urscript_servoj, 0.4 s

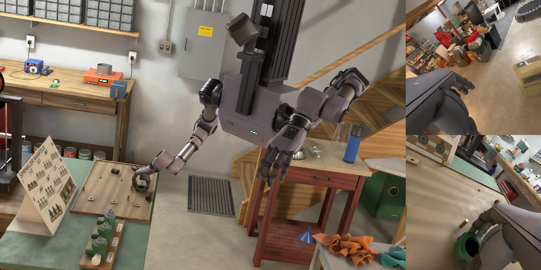R joints -44 23 108 -22 -67 106, 159 -476 28, 0 0 -100, 18 -98 0, 50, tips 15 14 124, 23 79 125, 5 80 125, -11 40 62, -27 37 56. L joints -23 143 74 -26 44 166, 592 425 634, 0 0 -100, -100 0 0, 96, tips 15 12 123, 26 -105 124, 5 -106 125, -16 -106 122, -40 -102 103. Torso joints 792. Base. Camera 1662 929 1148, -76 -54 -36, -62 77 16
servoj([-0.7706, 0.4036, 1.8803, -0.3852, -1.1664, 1.8434]) # right
rq_move(121) # right
set_thumb([0.015, 0.014, 0.124]) # right
set_index([0.023, 0.079, 0.125]) # right
set_middle([0.005, 0.080, 0.125]) # right
set_ring([-0.011, 0.040, 0.062]) # right
set_little([-0.027, 0.037, 0.056]) # right
servoj([-0.3976, 2.4946, 1.2840, -0.4478, 0.7722, 2.8948]) # left
rq_move(0) # left
set_thumb([0.015, 0.012, 0.123]) # left
set_index([0.026, -0.105, 0.124]) # left
set_middle([0.005, -0.106, 0.125]) # left
set_ring([-0.016, -0.106, 0.122]) # left
set_little([-0.040, -0.102, 0.103]) # left
set_torso([0.792])
set_base([0.000, 0.000, 0.0000])

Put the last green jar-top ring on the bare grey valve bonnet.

servoj([-0.8341, 0.5019, 2.0805, -0.3288, -1.2514, 1.7664]) # right
rq_move(160) # right
set_thumb([0.017, 0.036, 0.121]) # right
set_index([0.022, 0.068, 0.124]) # right
set_middle([0.005, 0.067, 0.122]) # right
set_ring([-0.011, 0.041, 0.058]) # right
set_little([-0.027, 0.037, 0.054]) # right
servoj([-0.3978, 2.4948, 1.2832, -0.4474, 0.7726, 2.8943]) # left
